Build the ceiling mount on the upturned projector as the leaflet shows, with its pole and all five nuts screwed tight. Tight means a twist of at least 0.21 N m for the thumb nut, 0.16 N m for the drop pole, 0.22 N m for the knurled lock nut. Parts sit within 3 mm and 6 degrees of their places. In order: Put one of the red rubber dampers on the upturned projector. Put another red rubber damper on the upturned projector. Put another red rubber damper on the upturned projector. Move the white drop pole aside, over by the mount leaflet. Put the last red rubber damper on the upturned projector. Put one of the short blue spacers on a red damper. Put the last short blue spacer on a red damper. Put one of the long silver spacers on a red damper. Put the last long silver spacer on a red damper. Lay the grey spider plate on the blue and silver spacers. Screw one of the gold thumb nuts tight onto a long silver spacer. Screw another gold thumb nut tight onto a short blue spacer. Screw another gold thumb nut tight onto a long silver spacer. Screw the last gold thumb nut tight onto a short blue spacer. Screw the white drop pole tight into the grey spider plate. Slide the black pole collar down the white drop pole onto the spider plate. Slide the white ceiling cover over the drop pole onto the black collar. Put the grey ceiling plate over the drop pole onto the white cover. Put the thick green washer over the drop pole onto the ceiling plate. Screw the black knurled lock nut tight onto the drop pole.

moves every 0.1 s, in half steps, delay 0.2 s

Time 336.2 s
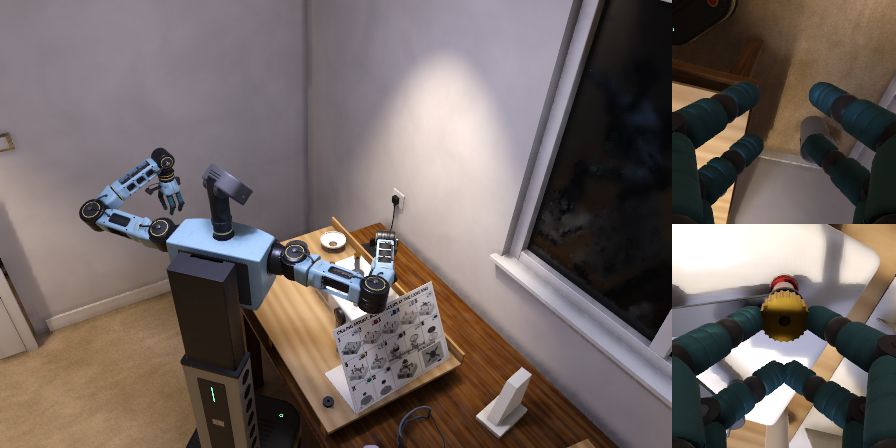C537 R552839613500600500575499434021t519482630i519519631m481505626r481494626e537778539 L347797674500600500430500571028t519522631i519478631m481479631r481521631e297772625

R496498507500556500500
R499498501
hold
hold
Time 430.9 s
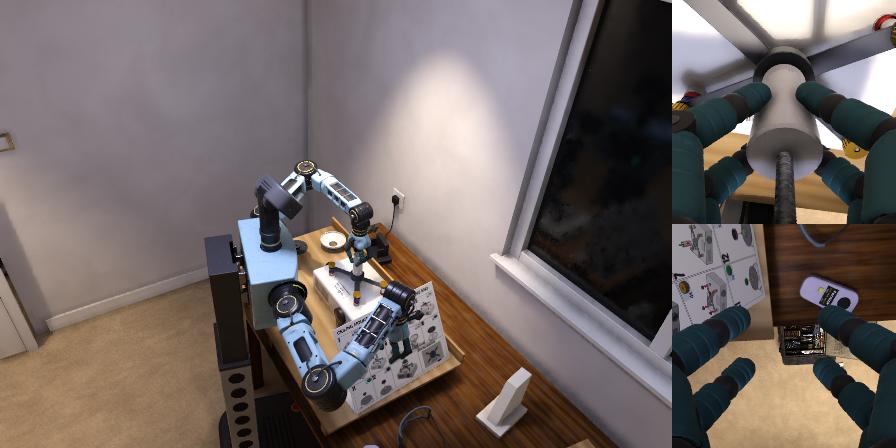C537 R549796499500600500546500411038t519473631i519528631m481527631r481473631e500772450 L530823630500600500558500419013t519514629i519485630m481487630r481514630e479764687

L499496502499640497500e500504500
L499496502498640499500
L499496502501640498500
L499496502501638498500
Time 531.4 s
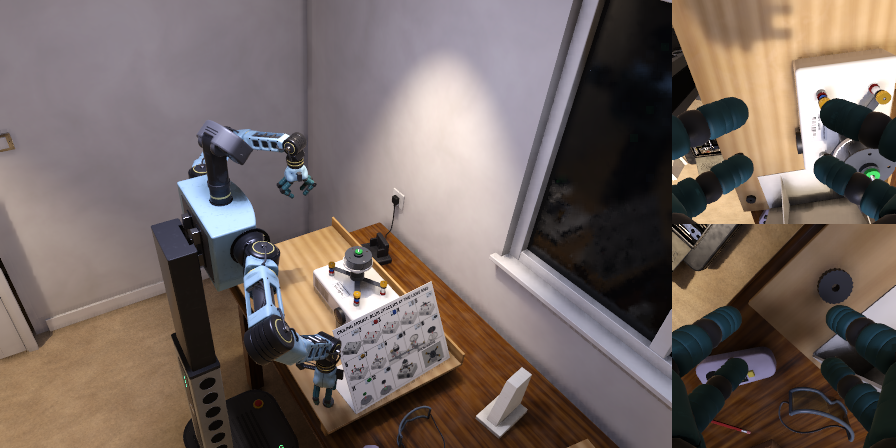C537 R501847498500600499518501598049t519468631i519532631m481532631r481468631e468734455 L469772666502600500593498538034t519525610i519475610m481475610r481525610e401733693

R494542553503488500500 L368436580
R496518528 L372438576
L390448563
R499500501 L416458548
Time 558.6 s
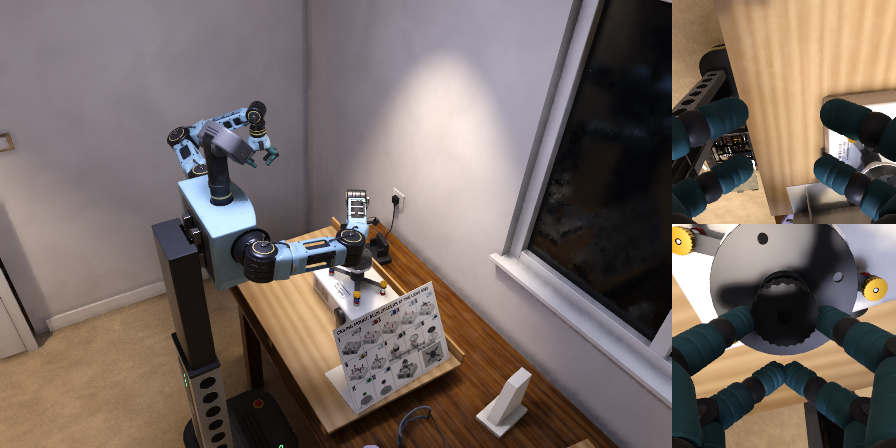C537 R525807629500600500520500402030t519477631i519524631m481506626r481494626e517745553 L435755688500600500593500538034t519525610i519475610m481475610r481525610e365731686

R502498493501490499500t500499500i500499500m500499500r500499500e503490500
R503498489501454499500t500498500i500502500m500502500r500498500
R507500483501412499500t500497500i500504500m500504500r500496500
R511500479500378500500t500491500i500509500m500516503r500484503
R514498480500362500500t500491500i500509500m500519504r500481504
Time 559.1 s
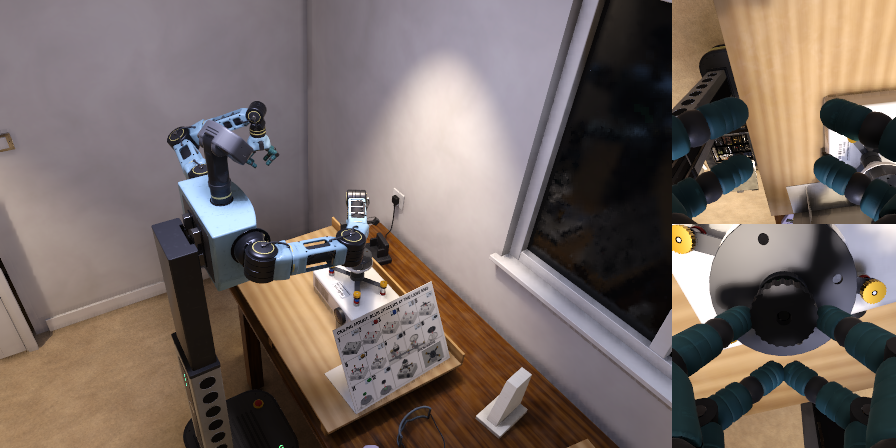C537 R526807628500600500526500403034t519475631i519526631m481507626r481492626e517744552 L435755688500600500593500538034t519525610i519475610m481475610r481525610e365731686

R515498481500356500500t500496501i500503500m500518504r500483504e505494490
R519498486500354500500m500512502r500489502e503492495
R520498490500354500500t500502500m500507501r500493501e501490501
R523498493500356500500m500504501
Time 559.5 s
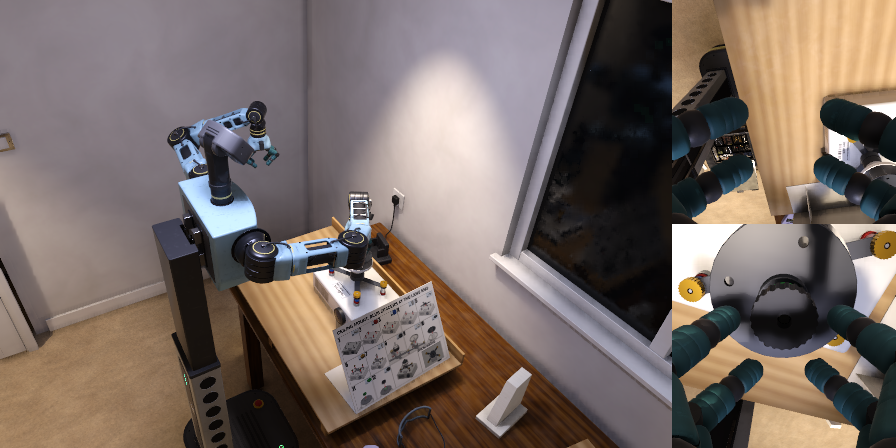C537 R528807626500600500583500444050t519467631i519533631m481524630r481476630e518744550 L435755688500600500593500538034t519525610i519475610m481475610r481525610e365731686

R523498499500356500500
R522498504500354500500
R518498508500354500500r500499500
R516500512500354500500e487498525
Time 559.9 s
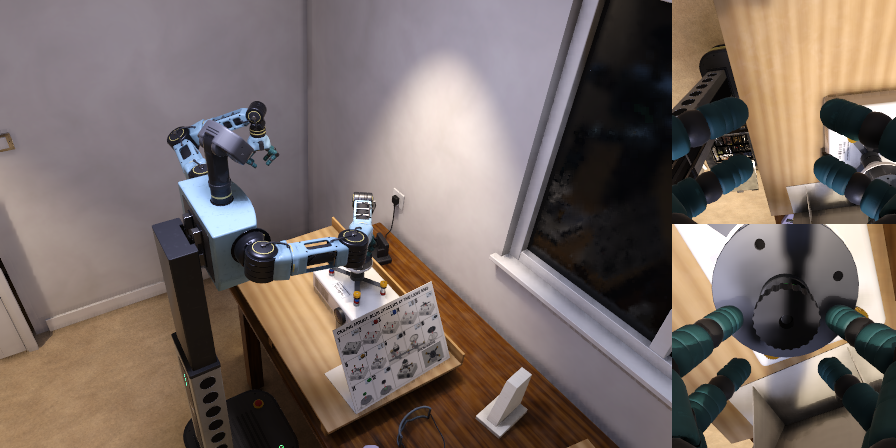C537 R532807625500600500598500522047t519469631i519532631m481531631r481470631e519743549 L435755688500600500593500538034t519525610i519475610m481475610r481525610e365731686

R512500516501354499500e487494525
R509498519501354499500e486494529
R503498519500354497500e485494532
R499496520500356497500
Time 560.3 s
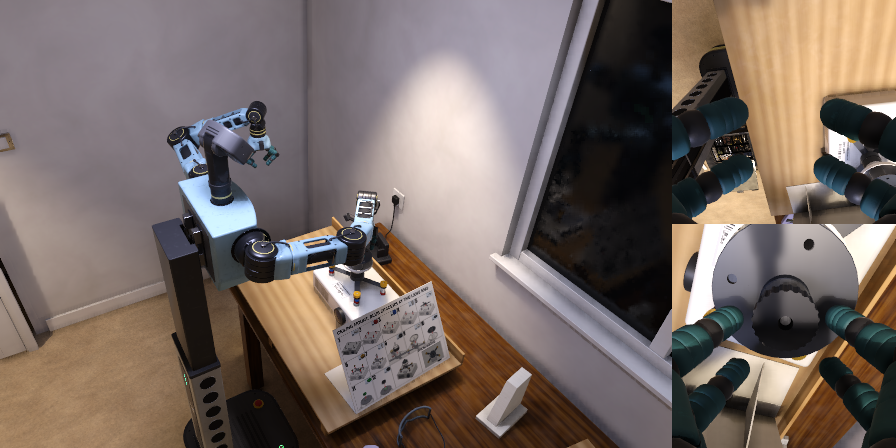C537 R535807627499600500551500586047t519469631i519532631m481531631r481469631e517742553 L435755688500600500593500538034t519525610i519475610m481475610r481525610e365731686

R495498518501356499500
R489498518500354500500
R486498515500354500500
R482498513500354500500e486500518
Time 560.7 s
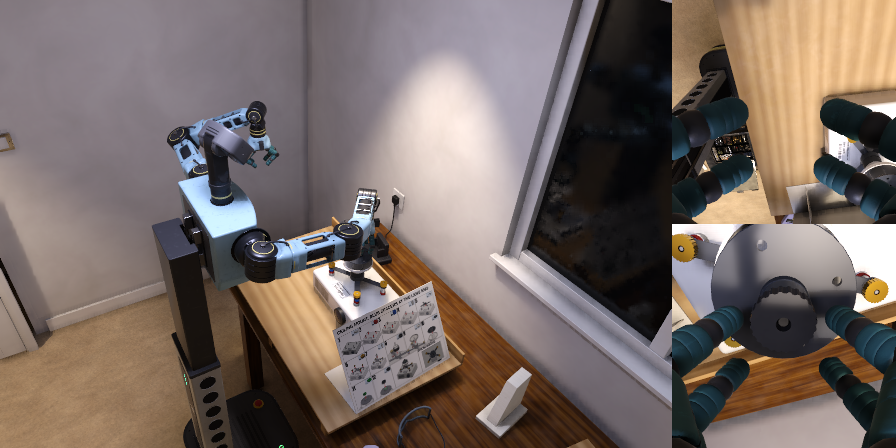C537 R535807631500600500472500596047t519469631i519532631m481531631r481469631e515742557 L435755688500600500593500538034t519525610i519475610m481475610r481525610e365731686

R480498510501356499500e492498512
R477498504501356499500e497496508
R476498500501354499500e500496500
R475498496499354499500e500498497
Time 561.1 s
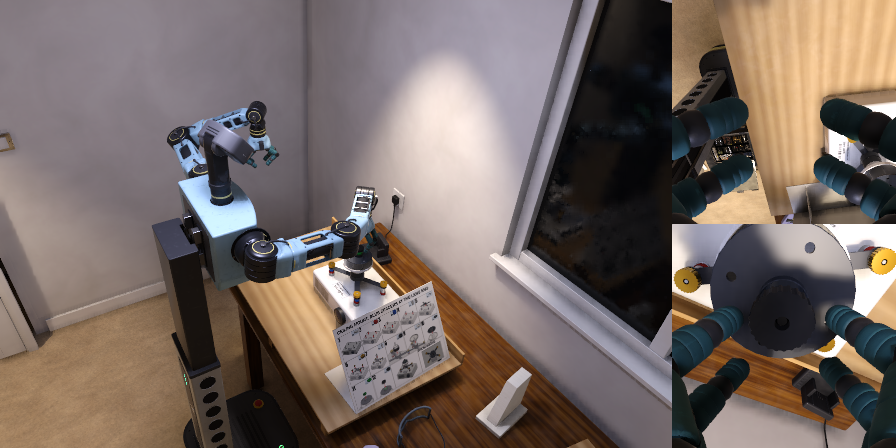C537 R533806634500600500411500545047t519469631i519532631m481531631r481469631e513742560 L435755688500600500593500538034t519525610i519475610m481475610r481525610e365731686

R476500492499354499500e503496495
R478498487500356500500
R481498482500356500500
R484498479500362500500
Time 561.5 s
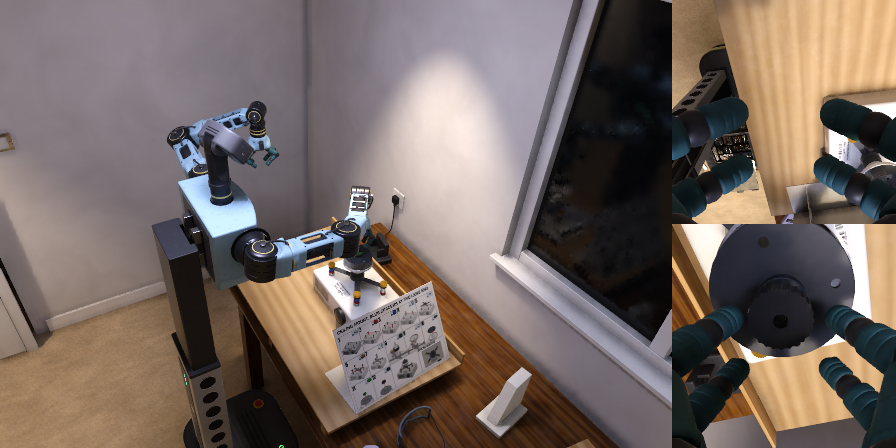C537 R529806634500600500406500466047t519469631i519532631m481531631r481469631e514742559 L435755688500600500593500538034t519525610i519475610m481475610r481525610e365731686

R490500482500400500500
R494500487500444500500
hold
hold
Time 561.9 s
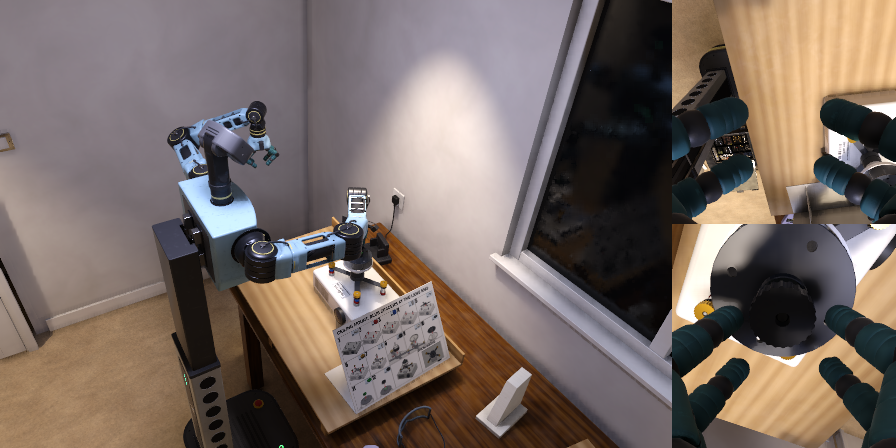C537 R526806632500600500455500411047t519469631i519532631m481531631r481469631e516742556 L435755688500600500593500538034t519525610i519475610m481475610r481525610e365731686

hold
R500498497
hold
hold
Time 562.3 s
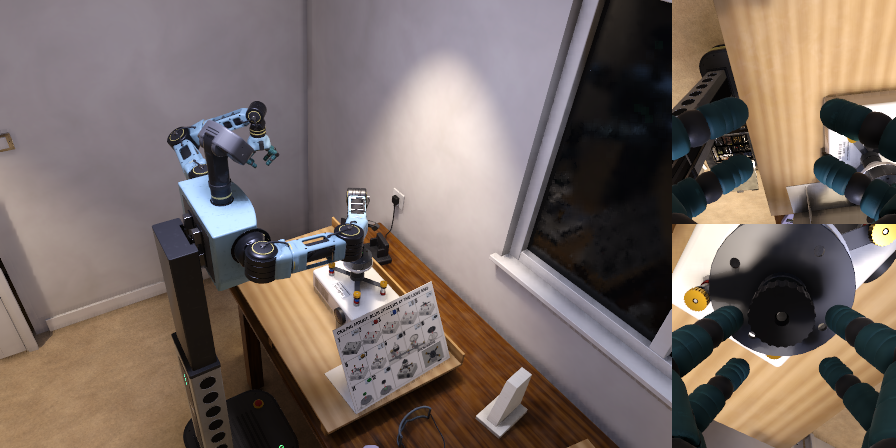C537 R526807631500600500464500407047t519469631i519532631m481531631r481469631e516742555 L435755688500600500593500538034t519525610i519475610m481475610r481525610e365731686

Rt500512500i500488500m500488500r500511500
R500498497500502500500
R500498497500504500500t500511500i500488500m500489500r500511500
R500500497500512500500t500504498i500493497m500495498r500505498
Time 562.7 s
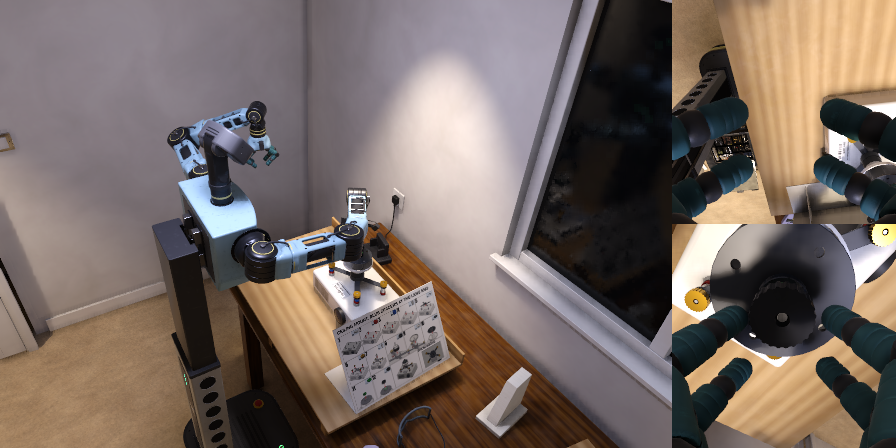C537 R526806631500600500463500407037t519474631i519527632m481526631r481473631e516742556 L435755688500600500593500538034t519525610i519475610m481475610r481525610e365731686

R503500500500546500500t500511495i500481492m500485493r500514494e494496508
R508500506500586500500t500519492i500470486m500477488r500523489
R512498511500620500500t500520492m500479489
R515498511500636500500t500524492i500468486m500484493r500516493
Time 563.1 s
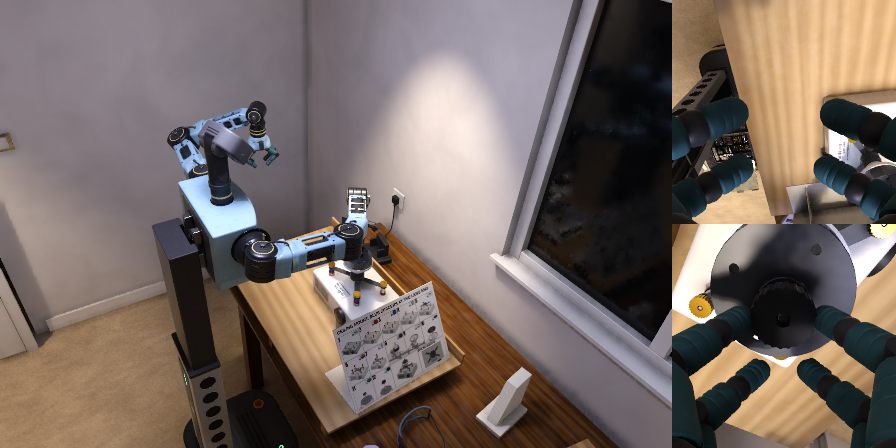C537 R526807632500600500451500413032t519475631i519523631m481513628r481486628e516742556 L435755688500600500593500538034t519525610i519475610m481475610r481525610e365731686

R519498507500642500500t500523492m500488495e487500522
R521498503500644500500e489496518
R521498497501644499500
R520498493501646499500
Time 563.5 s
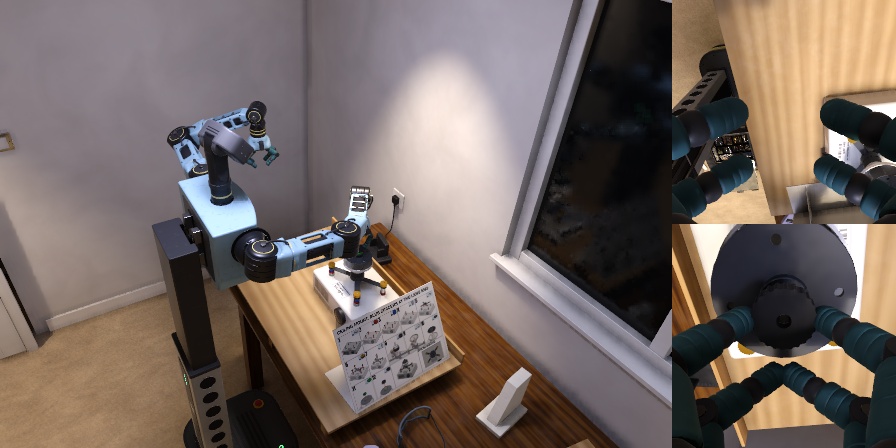C537 R529807634499600500405499469031t519477630i519523631m481505625r481494625e514742559 L435755688500600500593500538034t519525610i519475610m481475610r481525610e365731686

R519498488500646500500
R518498484500646500500
R515498481500644500500e503500492
R511498477500644500500e508498485
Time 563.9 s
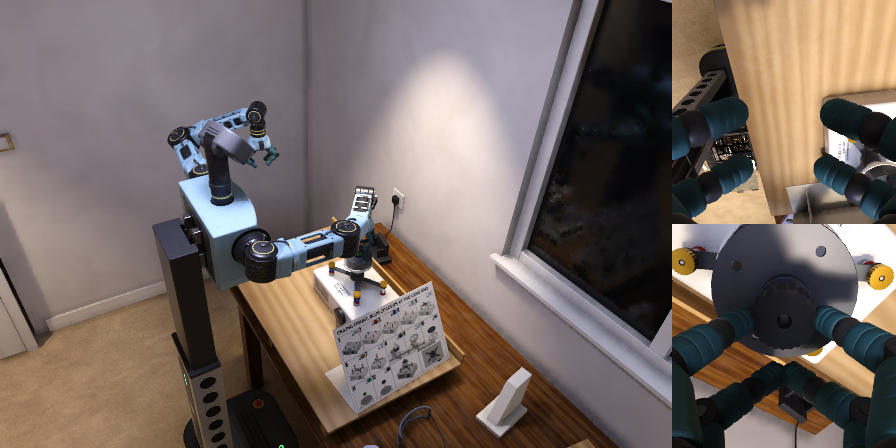C537 R533807634500600500412500548031t519477630i519524631m481505625r481494626e513742560 L435755688500600500593500538034t519525610i519475610m481475610r481525610e365731686

R507498475500646500500e510496481
R503498473500646500500e511500479
R499498472500646500500e513502478
R495498473500646500500e512502481
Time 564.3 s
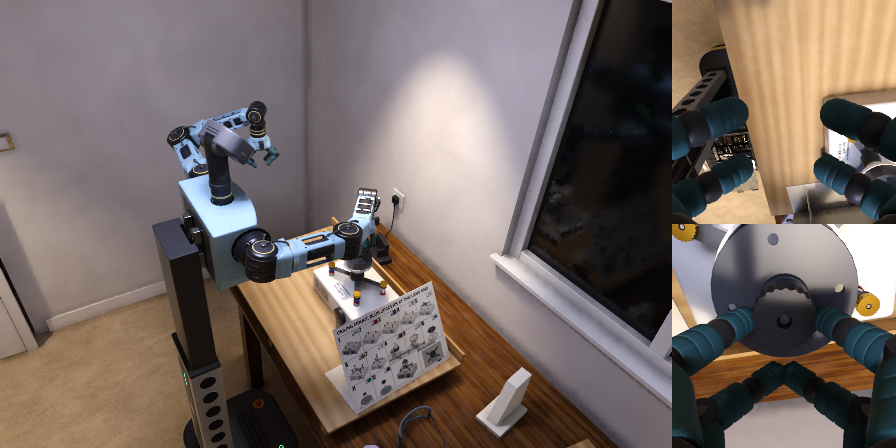C537 R535807631500600500475500597031t519477630i519524631m481505625r481494626e515742557 L435755688500600500593500538034t519525610i519475610m481475610r481525610e365731686

R489498475500646500500e511502482
R484498476500646500500t500521493m500489494r500511494e510502478
R481498479501644501500e510502481
R480498483501644501500e508500488
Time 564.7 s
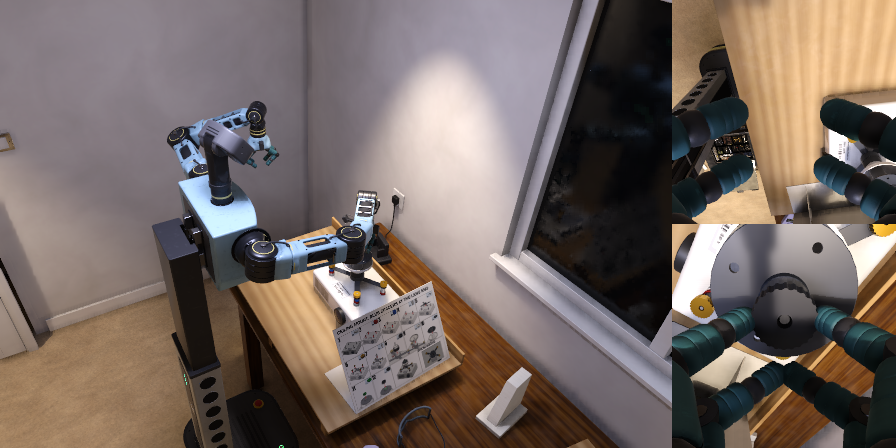C537 R535807627501600500553500585031t519477630i519524631m481505625r481494626e517742553 L435755687500600500593500538034t519525610i519475610m481475610r481525610e365731686

R477498489501646501500
R475498493499646501500t500520493i499469487m500490495r500510495
R476498497499646501500
R477498501500646500500
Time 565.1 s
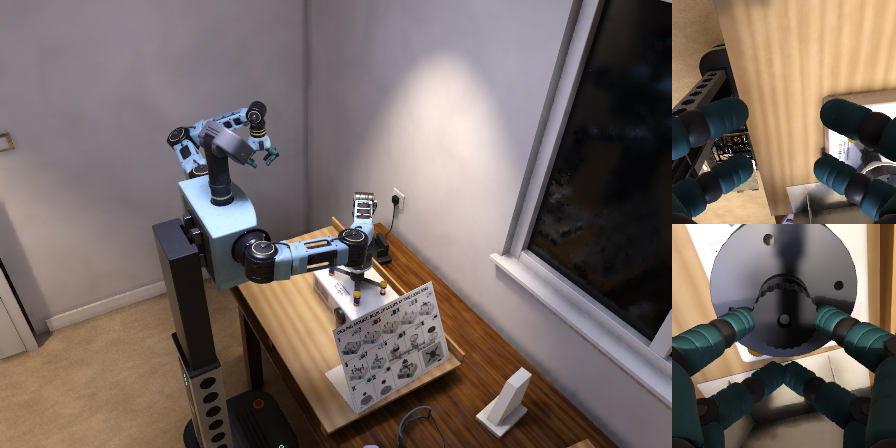C537 R532807625500600500598500520031t518477631i519524631m481505625r481494626e519742550 L435755688500600500593500538034t519525610i519475610m481475610r481525610e365731686

R478498506500646500500e495502507
R480498510500646500500
R482498513501644501500
R486498515500638500500t501519493i499470487m500491495r500509495
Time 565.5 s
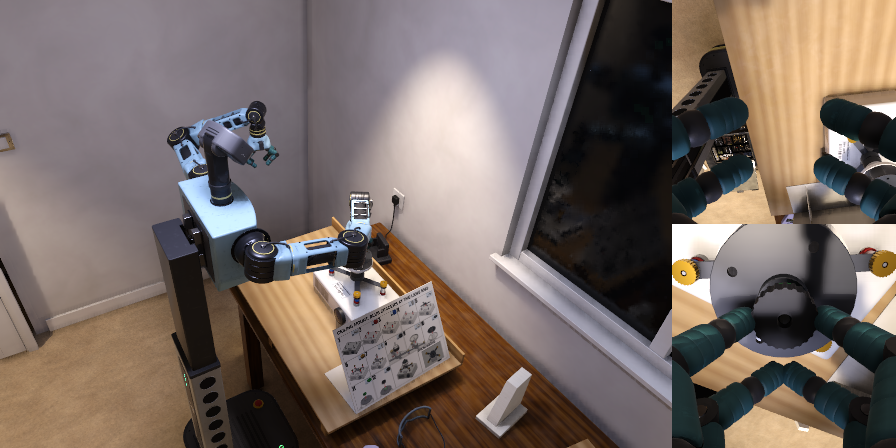C537 R528807626500600500582500442031t518477631i519524631m481505626r481494626e518743550 L435755688500600500593500538034t519525610i519475610m481475610r481525610e365731686

R492498509501600499500
R496498504501556499500
R499498499501522499500
hold
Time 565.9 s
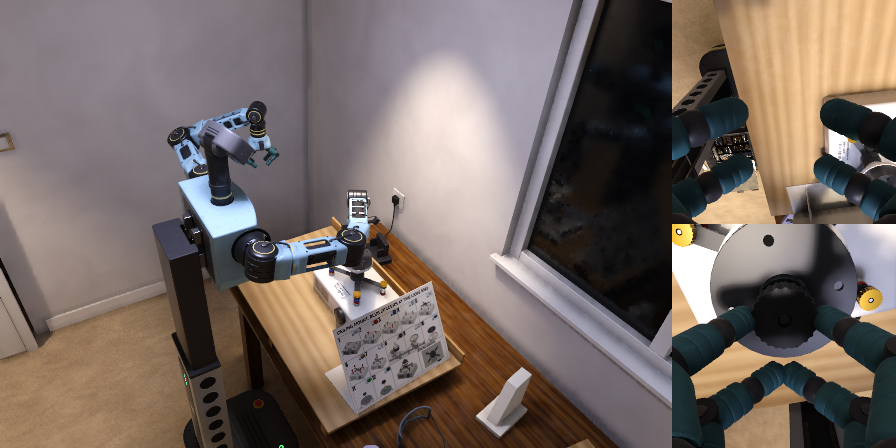C537 R526807629500600500526500403031t519477630i519524631m481505626r481494626e517744552 L435755688500600500593500538034t519525610i519475610m481475610r481525610e365731686

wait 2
Rt500510497i499484495m500495497r500505497
R499498493500490500500t500499500i500499500m500500501r500501500
R502498487500454500500t500498500i500502500m500502500r500498500e503490497
R505498482500412500500t500497500i500504500m500504500r500496500
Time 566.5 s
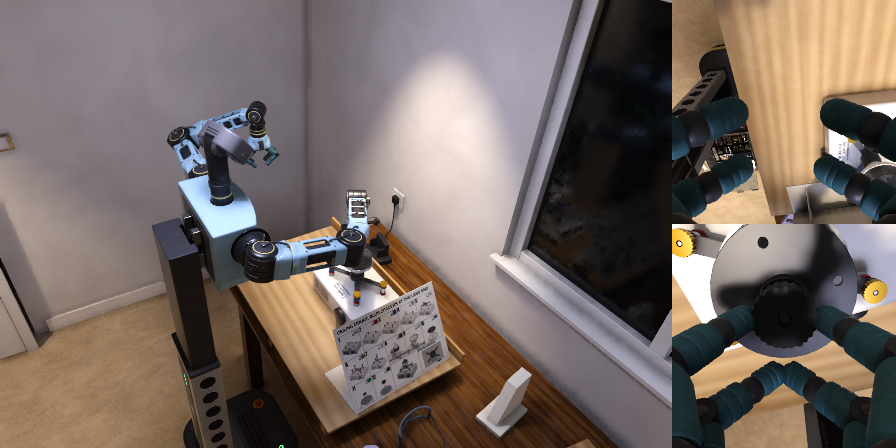C537 R526807629500600500521500402031t519477631i519524631m481505626r481494626e517744552 L435755688500600500593500538034t519525610i519475610m481475610r481525610e365731686

R510498481500378500500t500492500i500510500m500516502r500484502
R514498480500362500500t500491500m500519504r500481504
R517500483500358500500t500495500i500503500m500518504r500483504
R519500486500356500500t499500501m500512503r500489503e503494497
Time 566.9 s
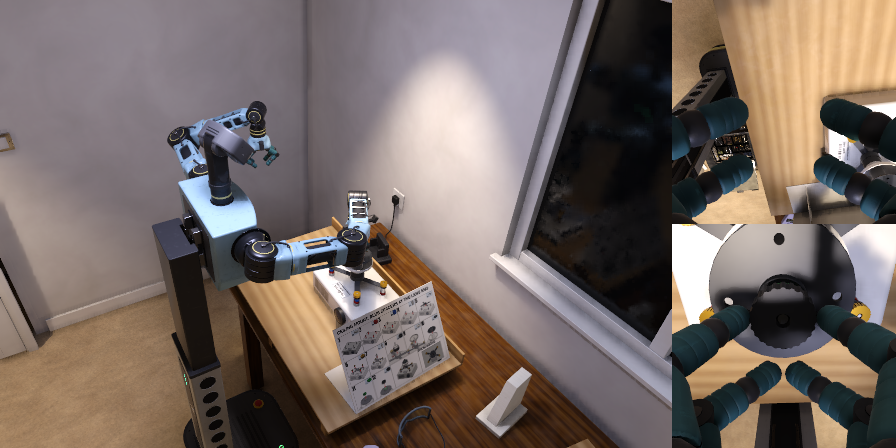C537 R527807627500600500556500417041t519472631i519528631m481511627r481488627e518743551 L435755688500600500593500538034t519525610i519475610m481475610r481525610e365731686

R520500490500354500500t499502500m500507501r500493501e501490501
R522498494500354500500m500504501
R521498500500354500500t500501500
R521498505500356500500m500502500
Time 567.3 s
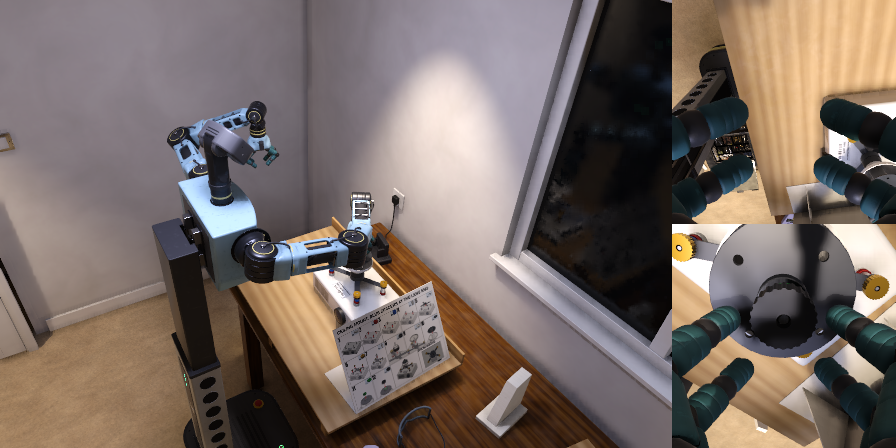C537 R530807625500600500598500482049t518467631i519532631m481529631r481471631e519743550 L435755688500600500593500538034t519525610i519475610m481475610r481525610e365731686

R519498510500354500500m500501500
R516500512500354500500e487500522
R513500515500354500500e486498526
R507500517500354500500e484494527
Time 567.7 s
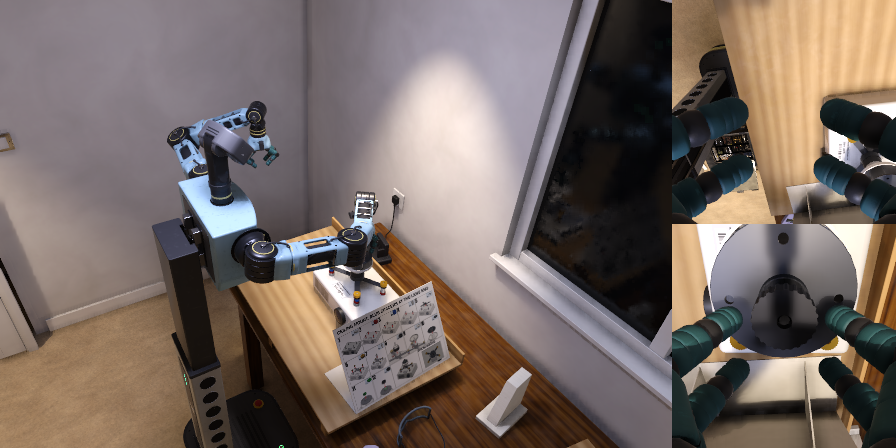C537 R533807626500600500580500560047t518468631i519532631m481531631r481469631e518743551 L435755688500600500593500538034t519525610i519475610m481475610r481525610e365731686

R503498519500356500500
R499498520500354500500
R495498518501354499500
R489498518501354499500
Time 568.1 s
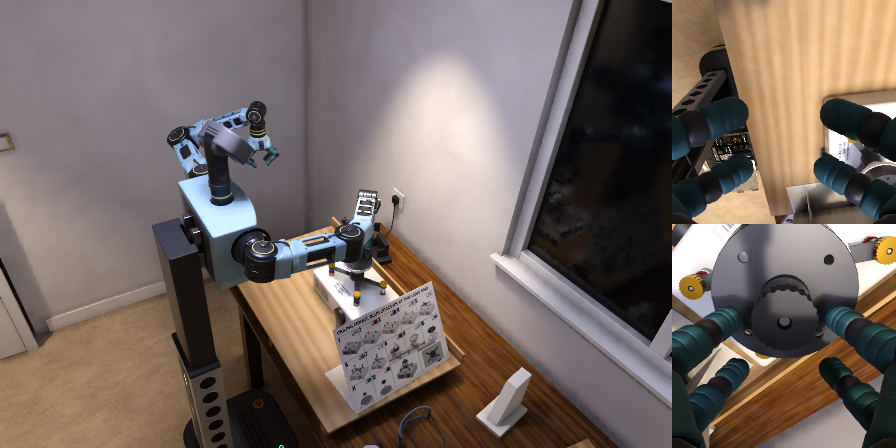C537 R535807629500600500511500599047t518468631i519532631m481531631r481469631e516742555 L435755688500600500593500538034t519525610i519475610m481475610r481525610e365731686

R485498516500356500500e485498522
R482498513500356500500e488496519
R478498509500356500500e492492515
R477498504500354500500
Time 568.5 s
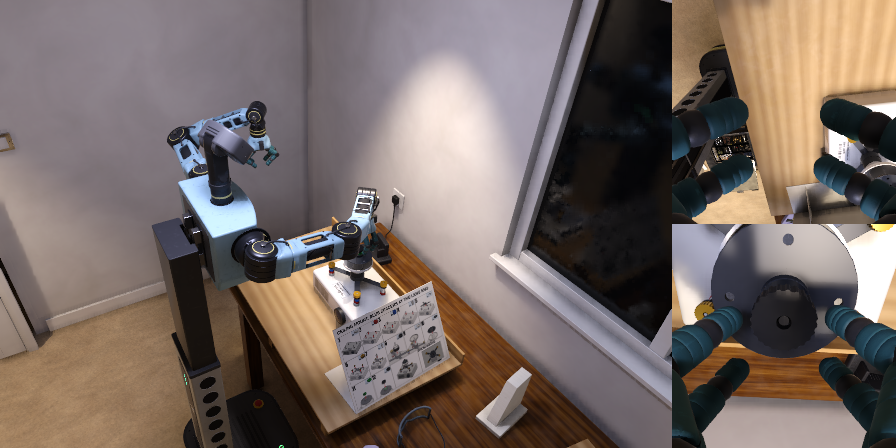C537 R534807633500600500435500576047t518468631i519532631m481531631r481469631e514742559 L435755688500600500593500538034t519525610i519475610m481475610r481525610e365731686

R476498500500354500500
R476500494500354500500
R475500490501354501500
R478498485501354501500e509496486
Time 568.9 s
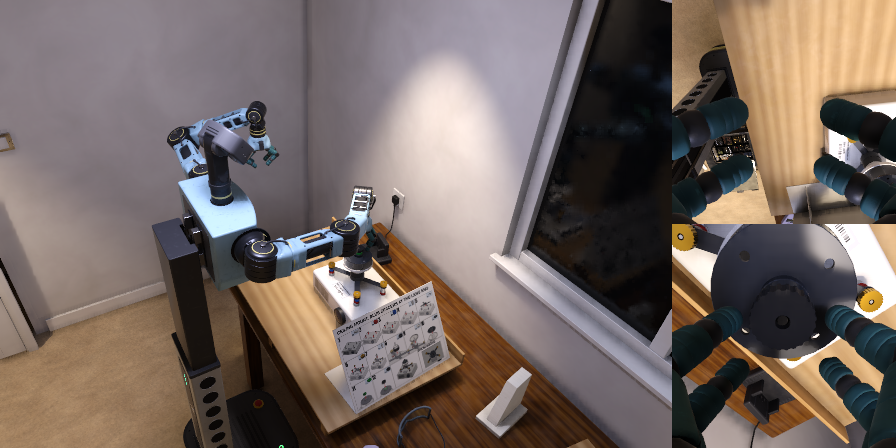C537 R531807634500600500400500505047t518468631i519532631m481531631r481469631e513742560 L435755688500600500593500538034t519525610i519475610m481475610r481525610e365731686

R481498482500356500500
R486498481501364499500
R488498484500400500500
hold
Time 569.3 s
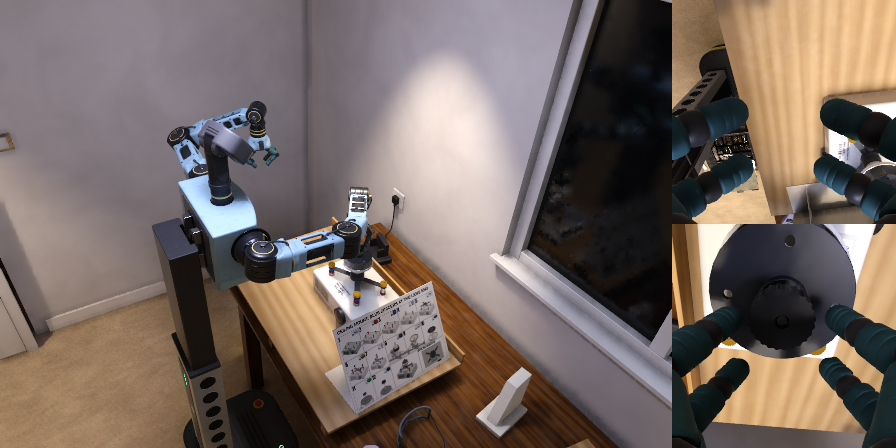C537 R527807633500600500428500431047t518468631i519532631m481531631r481469631e515741558 L435755688500600500593500538034t519525610i519475610m481475610r481525610e365731686

hold
R499500496500494500500
hold
hold
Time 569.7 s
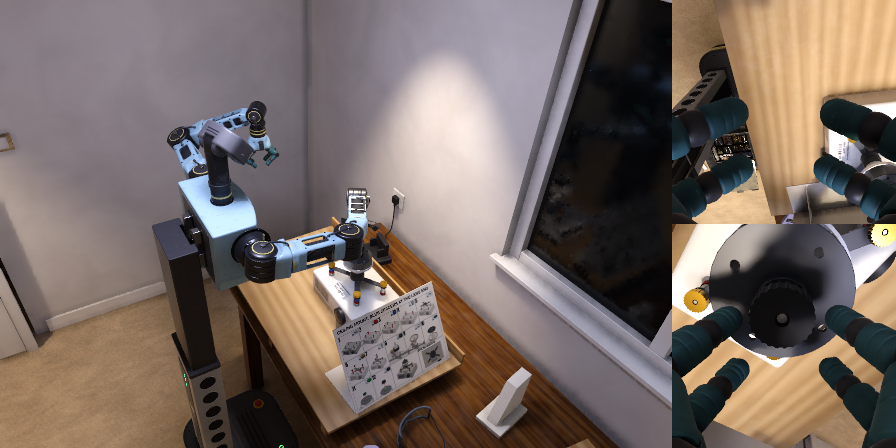C537 R526807631500600500464500407047t518468631i519532631m481531631r481469631e516741556 L435755688500600500593500538034t519525610i519475610m481475610r481525610e365731686

hold
hold
hold
R500498494
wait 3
R499498499t500506500i500494500m500494500r500505500
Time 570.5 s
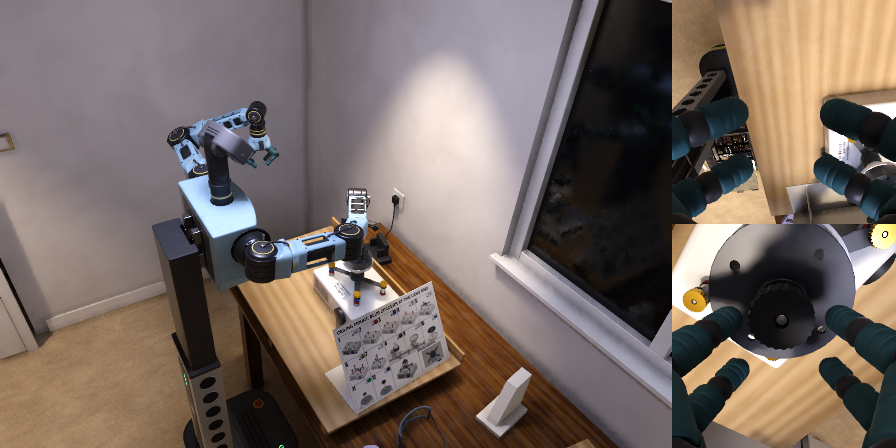C537 R526807631500600500465500406047t518468631i519532631m481531631r481469631e516742556 L435755688500600500593500538034t519525610i519475610m481475610r481525610e365731686

R499498499501502501500t500512500i500488500m500488500r500511500
R497498500501504501500t500512500i500488500m500488500r500511500
R499498499501510501500t500502499i500496499m500497499r500503500
R501500501500546500500t500508496i500487495m500490496r500510496
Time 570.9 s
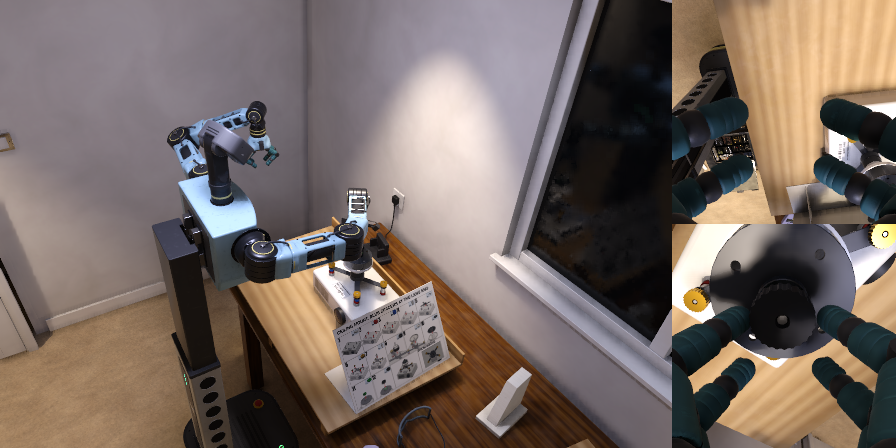C537 R526807631500600500464500407034t518475632i519525632m481524631r481475631e516742556 L435755688500600500593500538034t519525610i519475610m481475610r481525610e365731686

R505500506500586500500t500516493i500475489m500480491r500520491e491500516
R511498512500618500500t500521492i500470486m500474488r500526488e487496525
R515498511500634500500i500471487m500482491r500518491
R518498508500640500500t500523492i500469486m500488495r500512495
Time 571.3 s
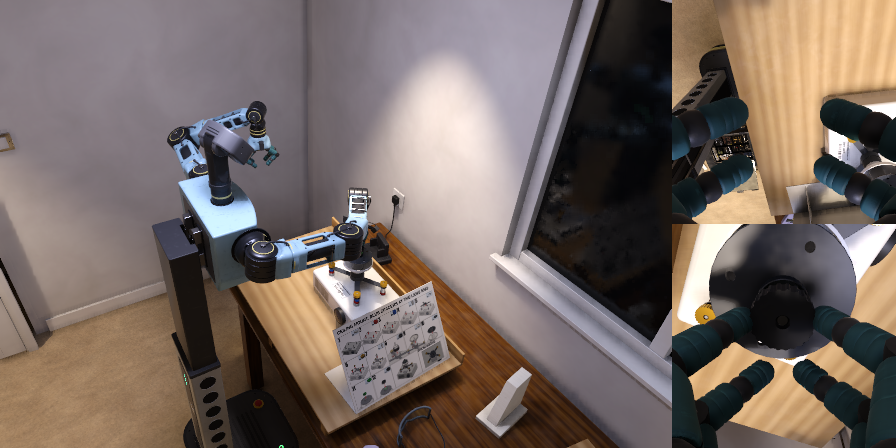C537 R527807633499600500439500421031t518476630i519523630m481509626r481490626e515742556 L435755688500600500593500538034t519525610i519475610m481475610r481525610e365731686

R520498504500642500500
R521498500500644500500
R522498494499644499500e493500507
R520498490499644499500e496500504
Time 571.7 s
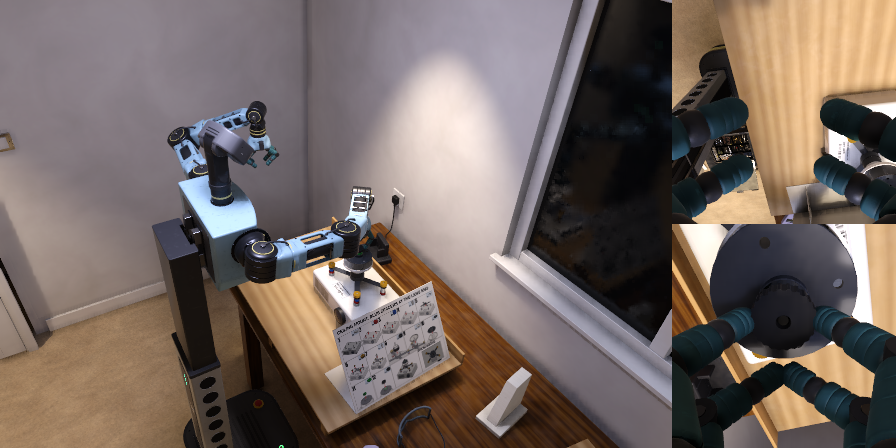C537 R530807634499600500401499486030t518477630i519523631m481505625r481494625e514742559 L435755688500600500593500538034t519525610i519475610m481475610r481525610e365731686

R519498486500644500500e501496499
R515498481500644500500
R513498478500644500500
R508498476500642500500
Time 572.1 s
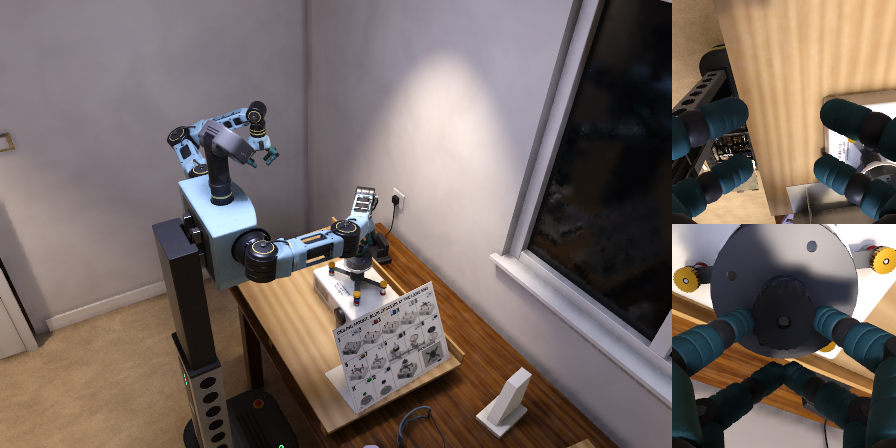C537 R534807633500600500422500562030t518477630i519523631m481505626r481494625e513742560 L435755688500600500593500538034t519525610i519475610m481475610r481525610e365731686

R504498475500642500500
R500498473500644500500e512496481
R495498473499644501500
R490498474499644501500
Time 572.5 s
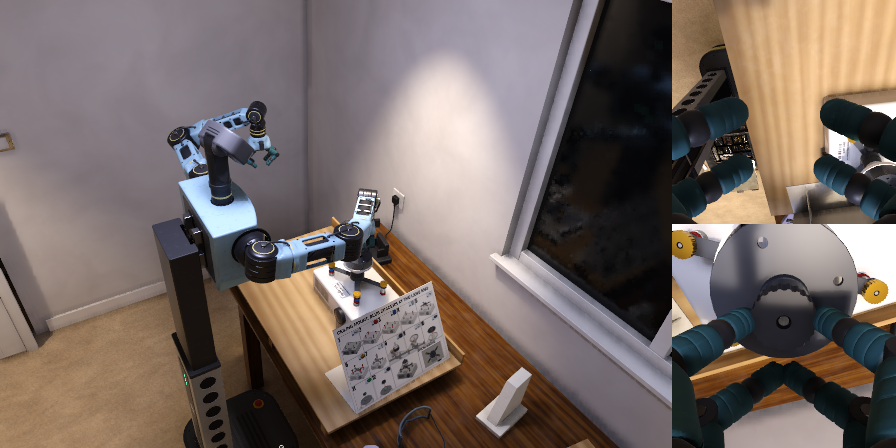C537 R535807630500600500490500599030t518477630i519523631m481505626r481494625e515743556 L435755688500600500593500538034t519525610i519475610m481475610r481525610e365731686

R487498477501644501500
R483498478500644500500
R480498480500644500500e508498485
R477498486499644501500t501521492i500467485m500488493
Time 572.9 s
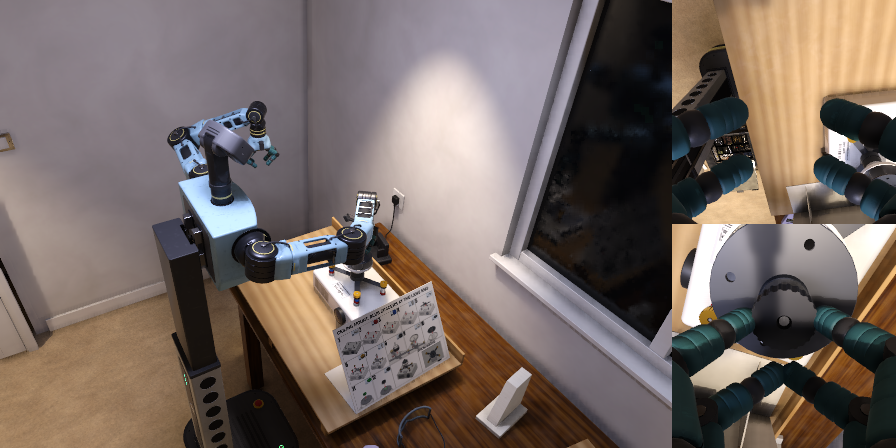C537 R534807627500600500565500576030t518477630i519523631m481505626r481494625e517742552 L435755688500600500593500538034t519525610i519475610m481475610r481525610e365731686

R478498490501636501500
R483498493501598501500
R490498495501556501500
hold
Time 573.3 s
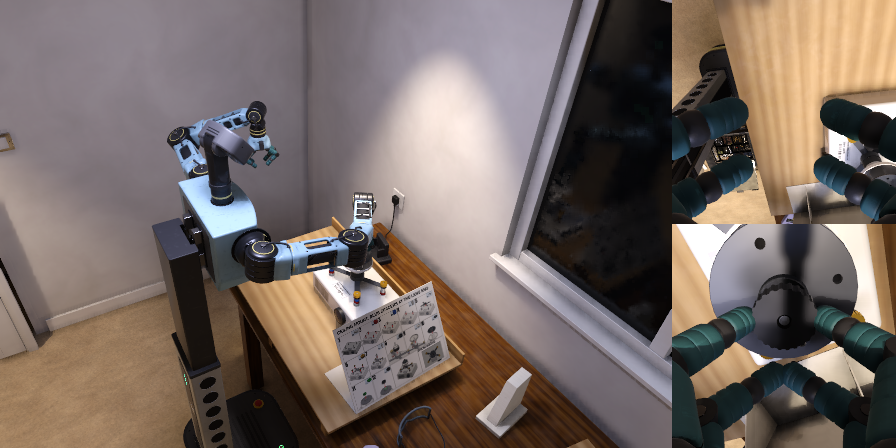C537 R531807625500600500600500508030t519477630i519524631m481505625r481494625e519742550 L435755688500600500593500538034t519525610i519475610m481475610r481525610e365731686

R497498497
hold
hold
R499498496500498500500t500511497i500482494m500494497r500506497
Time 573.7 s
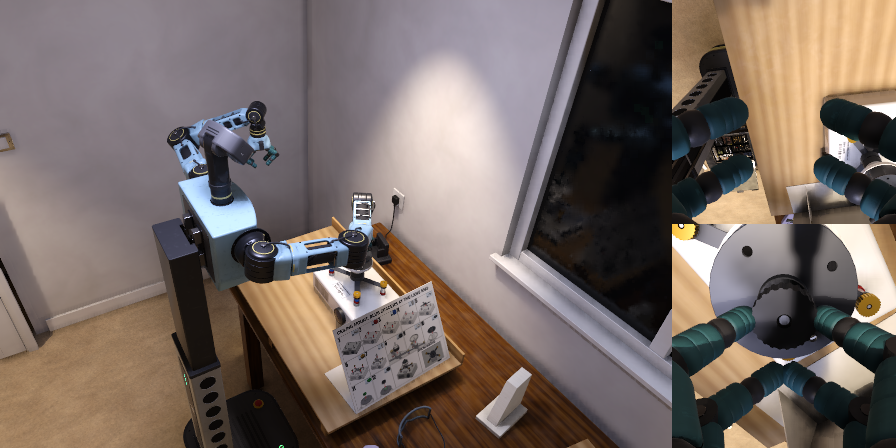C537 R530807625500600500600500492030t519477630i519524631m481505625r481494625e519743549 L435755688500600500593500538034t519525610i519475610m481475610r481525610e365731686

R500498497500490500500t500501500i500501500m500499500r500499500
R506498498500454500500t500498500i500502500m500502500r500498500
R513498499500414500500t500496500i500504500m500504500r500496500
R518498500500380500500t500491500i500508500m500517503r500485503e495496512
R520500504500364500500t500490500i500509500m500520504r500482504e492496515
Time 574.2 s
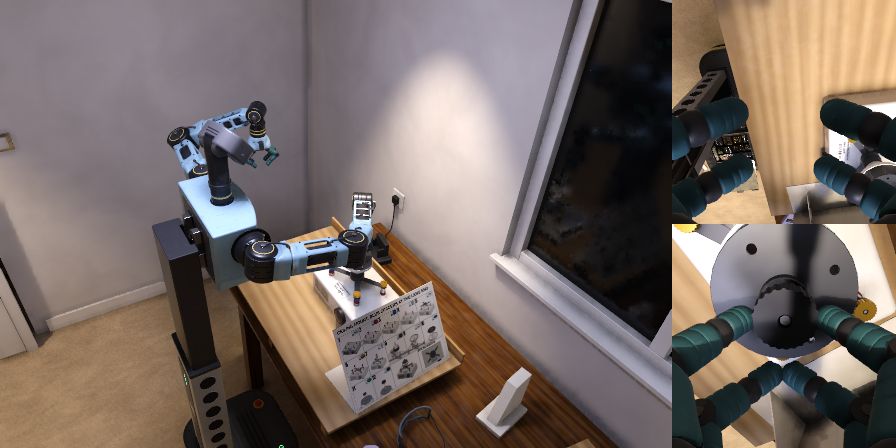C537 R531807625500600500600500505035t519475631i519526631m481507626r481492626e519743549 L435755688500600500593500538034t519525610i519475610m481475610r481525610e365731686

R518500508501358499500t500495500i500504500m500518504r500483504e492494518
R515498514501358499500t499500500i500499500m500512502r500489502e489498523
R512498516501358499500i500498500m500507501r500493501e487498528
R506498519500356500500m500504501r500496501e483502529
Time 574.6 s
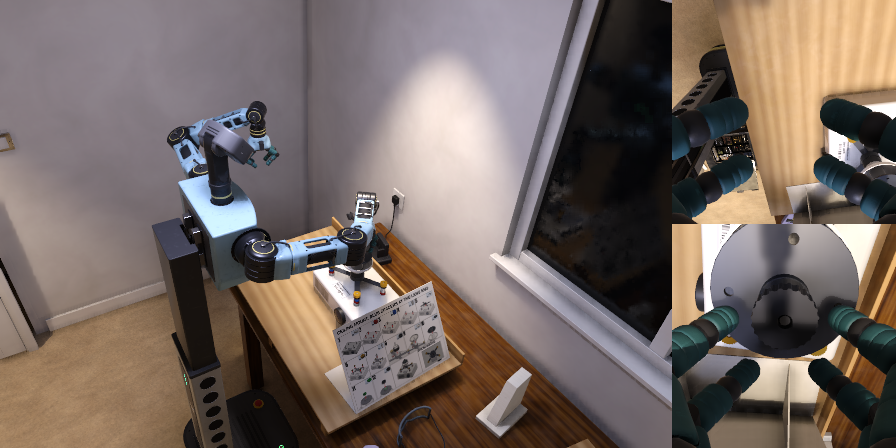C537 R534807626500600500570500571051t519466631i519533631m481526630r481474630e518742551 L435755688500600500593500538034t519525610i519475610m481475610r481525610e365731686

R502498520500356500500e482500534
R497498521500356500500r500498501e481500530
R495498518501356499500m500501500e486496529
R491498516501356499500
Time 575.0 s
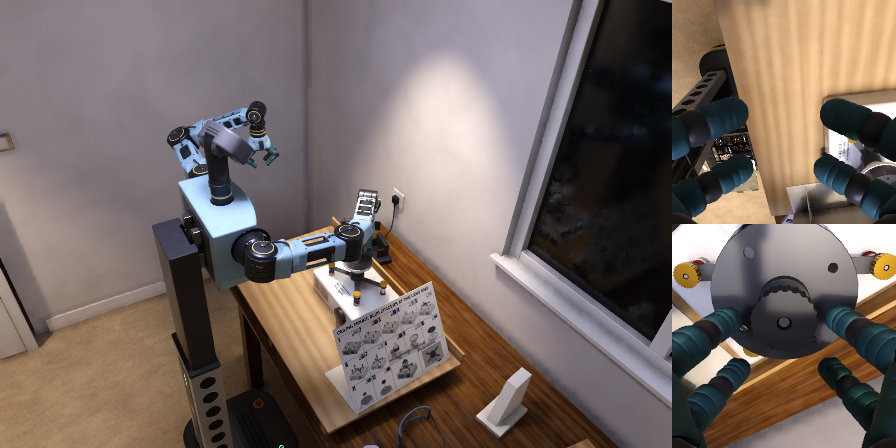C537 R535807630499600500497500600048t518468631i519532631m481531631r481469631e516742555 L435755688500600500593500538034t519525610i519475610m481475610r481525610e365731686

R485498513501356499500
R481498512501358499500
R478498509501358499500
R477498504500358500500e494498508
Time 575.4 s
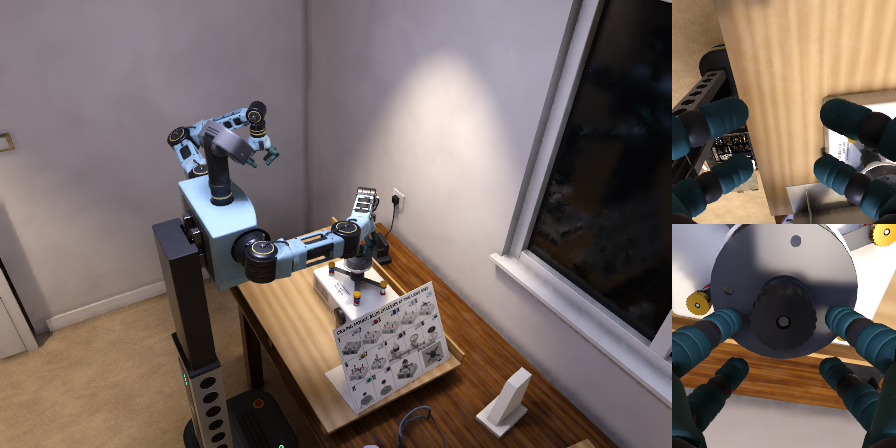C537 R534807633500600500426500567048t518468631i519532631m481531631r481468631e514742559 L435755688500600500593500538034t519525610i519475610m481475610r481525610e365731686

R476500500500356500500e497498503
R476500494500356500500e501496499
R478500490501356499500e506498492
R478498485501356499500e509500486
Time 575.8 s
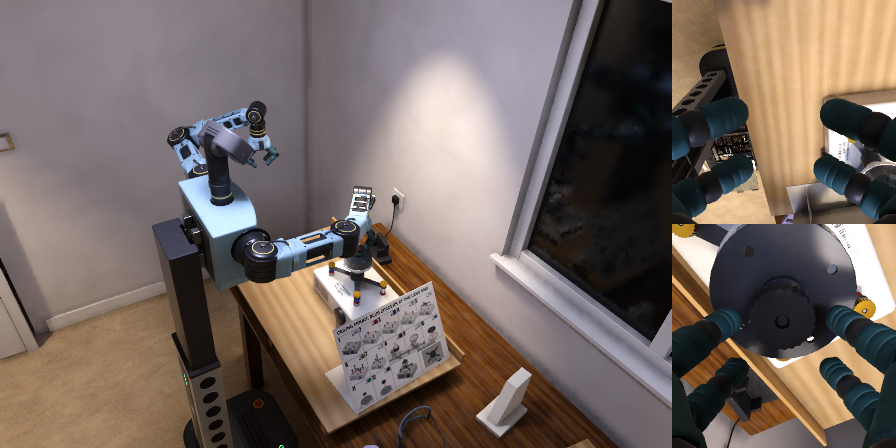C537 R530807634500600500400500493048t518468631i519532631m481531631r481468631e513742560 L435755688500600500593500538034t519525610i519475610m481475610r481525610e365731686

R481498482500358500500e508500482
R484498479500364500500e509498484
R490498482500402500500
R495498488
